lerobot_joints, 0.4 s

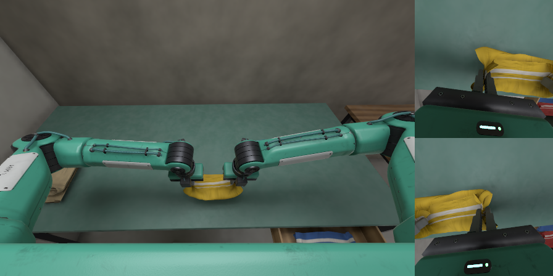R joints 77 37 -106 127 60 -76 95, 412 -105 909, 12 5 -99, 1 -100 -5, 9. L joints 65 32 -93 125 57 -86 93, 408 63 908, 11 -6 -99, -1 -100 6, 5. Torso joints 717. Base. Head 0 50. Camera 130 0 1504, 64 0 -77, 0 -100 0
{"right_j1.pos": 77.4, "right_j2.pos": 37.2, "right_j3.pos": -105.7, "right_j4.pos": 127.2, "right_j5.pos": 60.3, "right_j6.pos": -75.8, "right_j7.pos": 95.2, "right_grip.pos": 8, "left_j1.pos": 65.3, "left_j2.pos": 32.1, "left_j3.pos": -92.8, "left_j4.pos": 124.6, "left_j5.pos": 57.2, "left_j6.pos": -86.1, "left_j7.pos": 92.9, "left_grip.pos": 5, "t1.pos": 716.6, "forward.pos": 0.0, "left.pos": 0.0, "turn_left.pos": 0.0, "pan.pos": -0.1, "tilt.pos": 50.0}

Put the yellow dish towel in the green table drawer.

{"right_j1.pos": 77.4, "right_j2.pos": 37.3, "right_j3.pos": -105.7, "right_j4.pos": 127.6, "right_j5.pos": 60.0, "right_j6.pos": -75.9, "right_j7.pos": 95.5, "right_grip.pos": 4, "left_j1.pos": 65.2, "left_j2.pos": 32.0, "left_j3.pos": -92.8, "left_j4.pos": 124.9, "left_j5.pos": 57.1, "left_j6.pos": -86.3, "left_j7.pos": 93.3, "left_grip.pos": 2, "t1.pos": 716.6, "forward.pos": -36.7, "left.pos": -18.7, "turn_left.pos": 0.0, "pan.pos": -0.1, "tilt.pos": 50.1}
